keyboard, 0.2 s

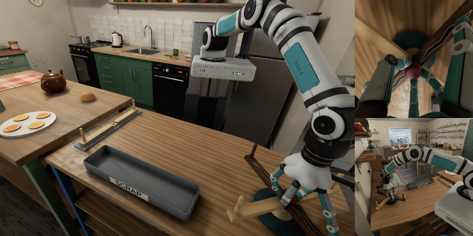R 344 426 288, -1 100 0, -100 -1 -2, 29, tips 0 -22 145, 108 -35 133, 12 17 145, -14 20 146, -108 -35 134. Camera 510, 2 52 85, 100 -4 0

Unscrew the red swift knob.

> f1 q12 x15 thumb 0 3 -2 index -4 1 3 middle -1 -2 -1 ring 2 -2 -1 little 4 1 3
